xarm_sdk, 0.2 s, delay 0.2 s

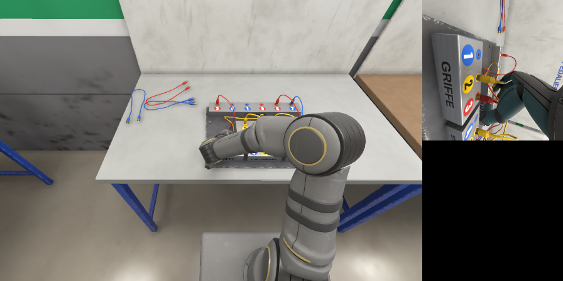R 494 60 74, 22 -70 -68, 97 25 6, 19, tips 14 18 91, 14 61 91, 5 37 64. Base. Head 0 50. Camera 17 159 652, 64 0 -77, 0 -100 0
arm.set_servo_cartesian([493.8, 59.7, 74.4, 175.1, 46.9, 101.0])
arm.set_gripper_position(195)
arm.move_thumb(13.9, 17.9, 90.6)
arm.move_index(13.8, 61.1, 91.3)
arm.move_middle(4.6, 37.0, 63.6)
base.move(0.0, 0.0, 0.0)
head.move(0.0, 50.0)

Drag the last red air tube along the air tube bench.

arm.set_servo_cartesian([484.6, 93.4, 165.3, 175.1, 46.8, 101.0])
arm.move_thumb(13.9, 18.0, 90.5)
arm.move_index(13.6, 60.9, 91.3)
arm.move_middle(4.7, 36.9, 62.4)
base.move(0.1, 0.1, 0.0)
